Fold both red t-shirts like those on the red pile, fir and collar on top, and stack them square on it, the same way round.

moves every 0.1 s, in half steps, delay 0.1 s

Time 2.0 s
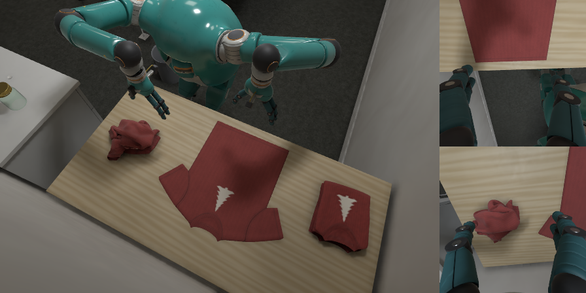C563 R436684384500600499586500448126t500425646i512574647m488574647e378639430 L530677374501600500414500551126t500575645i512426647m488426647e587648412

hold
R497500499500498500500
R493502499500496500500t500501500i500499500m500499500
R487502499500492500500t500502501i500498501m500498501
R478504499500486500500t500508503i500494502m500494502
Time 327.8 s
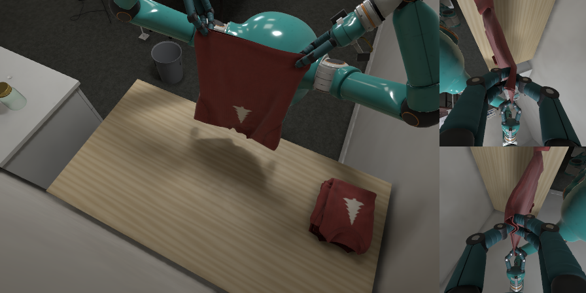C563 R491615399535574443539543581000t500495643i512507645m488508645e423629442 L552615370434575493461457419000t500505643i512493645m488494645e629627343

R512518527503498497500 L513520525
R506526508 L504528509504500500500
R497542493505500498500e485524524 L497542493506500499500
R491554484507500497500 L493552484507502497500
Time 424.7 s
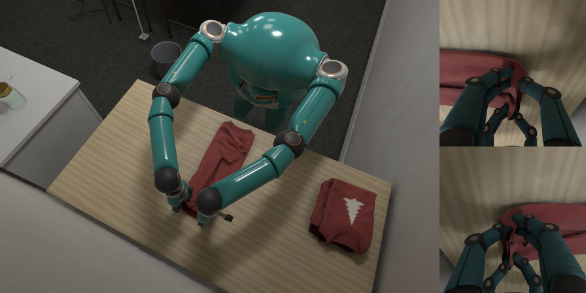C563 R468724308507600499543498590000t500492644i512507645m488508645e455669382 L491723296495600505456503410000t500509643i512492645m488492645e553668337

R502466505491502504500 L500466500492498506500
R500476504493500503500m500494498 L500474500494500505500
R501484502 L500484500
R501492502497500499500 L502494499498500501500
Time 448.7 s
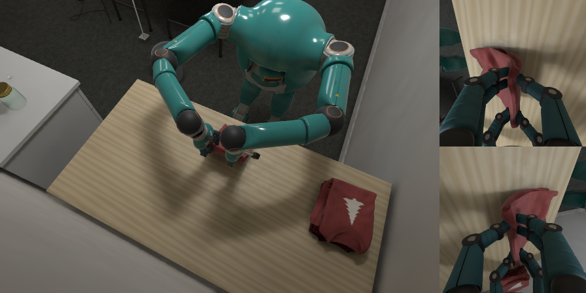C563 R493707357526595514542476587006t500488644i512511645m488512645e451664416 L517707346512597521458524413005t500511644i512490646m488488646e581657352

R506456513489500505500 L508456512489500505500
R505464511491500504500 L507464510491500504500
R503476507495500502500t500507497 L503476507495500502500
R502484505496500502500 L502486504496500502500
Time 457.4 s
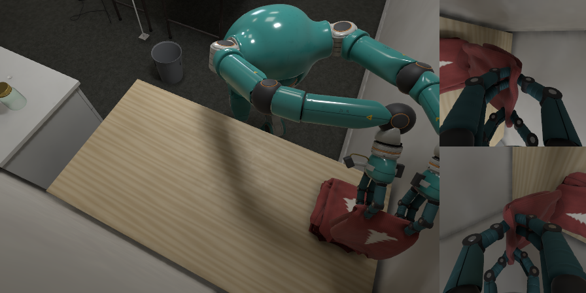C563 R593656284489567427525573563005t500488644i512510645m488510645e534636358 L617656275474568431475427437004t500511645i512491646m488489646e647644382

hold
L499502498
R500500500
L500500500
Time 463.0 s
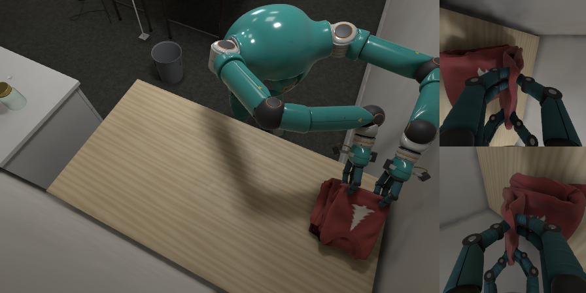C563 R605694311489567427526573564005t500488644i512510645m488510645e538651354 L630694301474568432474427437004t500511645i512491646m488489646e682660405

R511524526504500498500 L512524523504500498500
R511524524504500498500 L512524523504500498500
R510524522504500498500 L511526524504500498500
R509526520504500498500 L509526520504500500500
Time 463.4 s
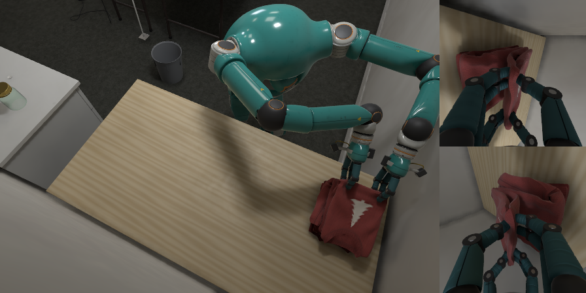C563 R608699317490569429526571565005t500488644i512510645m488510645e540654355 L632699307475570433473429435004t500511645i512491646m488489646e685661409

R508528518504500498500 L507528516506500499500e507498510
R507528516504500498500e510510502 L508530514505500498500
R507528515504500498500e505506502 L506526513
R505524511504500498500 L505524511504500498500
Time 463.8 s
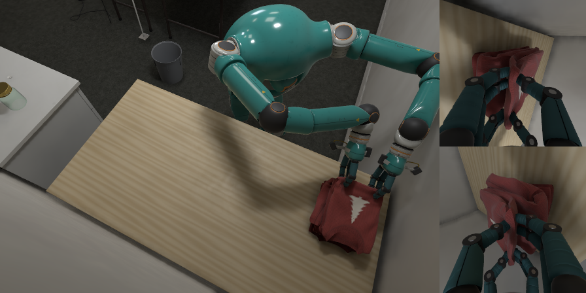C563 R610705321490572431527569567005t500488644i512510645m488510645e542657355 L634705311476573436473432432004t500511645i512491646m488489646e687662412

R503518507504500498500 L503518507
R502512504 L502512504
hold
hold
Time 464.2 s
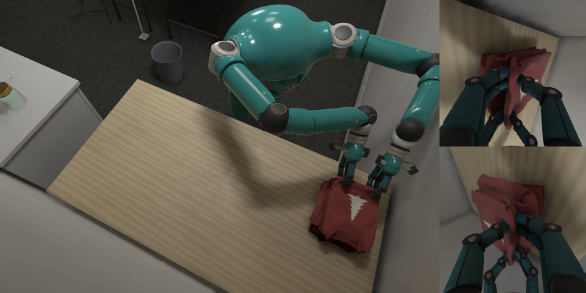C563 R611710323491573432528567569005t500488644i512510645m488510645e542659355 L635710313476574437472433431004t500511645i512491646m488489646e687663413

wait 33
R501500502 Lt500495498i500504499m500504499
Rt500507497 L501500502t500501500i500497500m500498500
R502498504t500504499i500498500m500498500 L502500504t500504501i500495501m500496501
R502498505t500497501i500504501m500504501 L504498505t500507500i500492500m500494500
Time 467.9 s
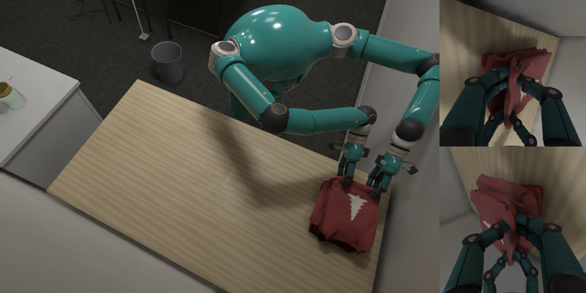C563 R611710323491573432528567569005t500488644i512510645m488511645e542659355 L635710313476574437472433431007t500512645i512489646m488488647e687663413

R503498507502500499500t500494501i500507501m500506501 L502498505502500499500t500507501m500494500
R503498507504500498500t500491501i500509501m500509501 L503498507504500498500t500507500i500494500m500494500
R503498507504500498500t500492500 L501498508504502498500t500503500i500497500m500497500
R504498509504500498500t500494500i500506500m500506500 L504498509505500498500t500504500i500496500m500496500
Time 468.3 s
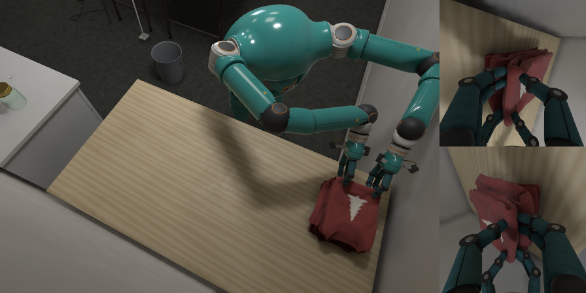C563 R611709324492574434528566570020t500481646i512518647m488518647e543659355 L635709314477575438472434430022t500521646i512481646m488481647e688662414

R506498513505500498500 L505498511505500498500i500497500
R506498513505500498500t500497500i500504500m500504500 L506498513505500498500t500504500i500496500m500496500
R505500511505500498500 L507500510505500498500i500497500
R504504509505500498500t500498500i500502500 L506504508505500498500t500502500i500497500m500497500
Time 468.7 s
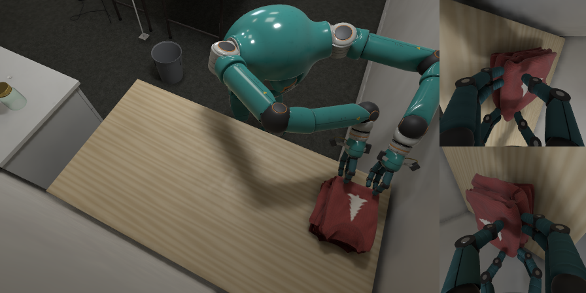C563 R613709327493577437530562573031t500475645i512523647m488523647e543659355 L637709317478578442470438427031t500525645i512477646m488477647e688661415

R505510506505500498500 L506510508505500498500
R505512506504500498500i500501500 L503512507m500499500
R502512505504500498500 L502512505504500498500
R502506504t500499500i500501500m500501500 L502508504t500501500
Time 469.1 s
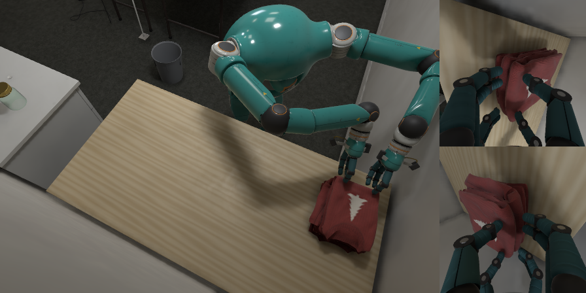C563 R614711329494579439530560574033t500474645i512524647m488524647e543660355 L637711319479580444470440426033t500525646i512475647m488475647e688661415

R501496502502500499500 L502498504502500499500
R502486505504500498500i500501500m500501500 L502486505504500498500t500501500i500499500m500499500
R502472510505500498500 L501472508504500498500
R500460511505500498500t500499500i500501500m500501500 L500460509505500498500t500501500i500499500
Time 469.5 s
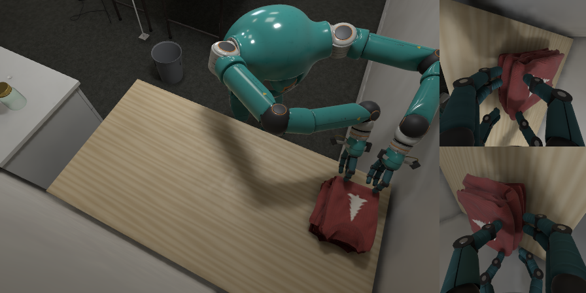C563 R614709330495581441531557576034t500474646i512525647m488525647e543660355 L638709320480582446469443424034t500526646i512475647m488475647e688661415

R495454509507498497500 L496452511509500496500m500499500
R490452507510498498500t500499500i500501500m500502500 L491450509511498495500t500501500i500499500m500499500e488472488
R484450503512496497500t500499500i500501500 L484452507511496495500t500501500e483470481
R478450501511494495500t500499500i500502500 L479452507512494497500t500501500i500499500m500499500
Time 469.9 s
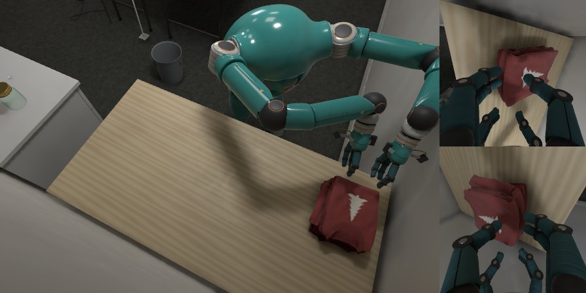C563 R613699332498584446531552580036t500473646i512526647m488526647e541655355 L637699322483586451468448420036t500527646i512474647m488474647e687656414

R470454500511494495500t500499500i500501500 L472456506512494497500t500501500i500499500
R467458499510494498500t500499500i500501500m500501500 L469456505511494495500t500501500i500499500m500499500
R466464498510496498500 L469462505509494496500i500499500
R471470498507496497500 L471470504507496497500
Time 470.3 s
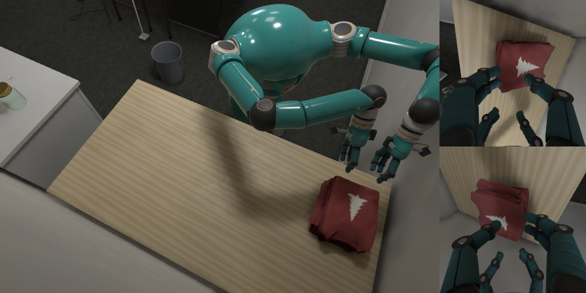C563 R606689332503588453528544585039t500472646i512527647m488527647e533651352 L631689323487590458471456415038t500528646i512473647m488473647e682651408

R479480498505498498500 L478482501505498498500
R488490497 L487490499
R495496498
hold
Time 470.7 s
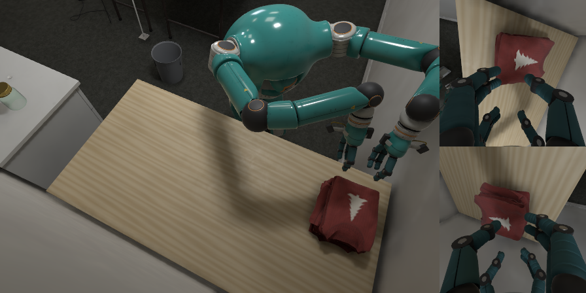C563 R602685331504590456528541587039t500471646i512527647m488528647e527649351 L627686323489591461472459413039t500529646i512472647m488473647e678648404

hold
R497502499500496500500t500499500i500501500
R493502494500494500500t500498500i500502500m500502500
R487502490497490499500
R483504486496484500500t500498500i500503500m500503500
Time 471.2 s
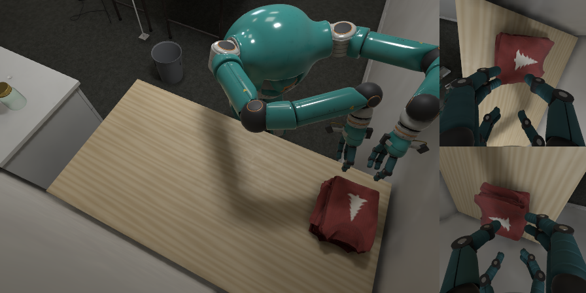C563 R601686331505590456526541587040t500471646i512528647m488528647e526649350 L627686323489591460472459413039t500529646i512472647m488473647e678648404

R476506480496478500500t500498500
R472508475493476499500t500497500i500503500m500503500
R471512474492472497500
R473512473493470499500t500497500i500503500m500503500
